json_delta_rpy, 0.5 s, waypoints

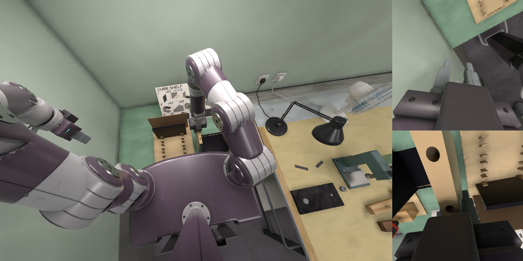R 364 -86 1027, 0 -1 -100, 2 100 -1, 20. L 272 365 1344, 1 1 -100, -64 -77 -1, 30. Base. Camera 2 -9 1836, 41 -8 -91, -18 -98 0

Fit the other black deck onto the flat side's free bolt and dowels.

{"right": {"position": {"x": 1.3, "y": -1.7, "z": -7.8}, "rotation": {"roll": -0.1, "pitch": 0.2, "yaw": 0.0}, "grip": 0.00}, "left": {"position": {"x": 0.0, "y": 0.4, "z": -0.1}}, "base": {"forward": -0.2, "left": 0.1, "turn_left": 0.0}}
